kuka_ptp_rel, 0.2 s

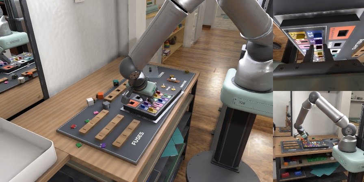R joints 34 46 -19 103 -10 58 141, 264 -374 57, -55 7 -83, -9 -100 -2, 26. Torso joints 481. Base. Camera 948 -71 521, -77 -41 -49, -47 88 0

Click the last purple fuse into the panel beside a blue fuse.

PTP_REL {A1 -0.18, A2 -1.13, A3 -0.30, A4 -0.03, A5 -0.07, A6 1.09, A7 -0.38}
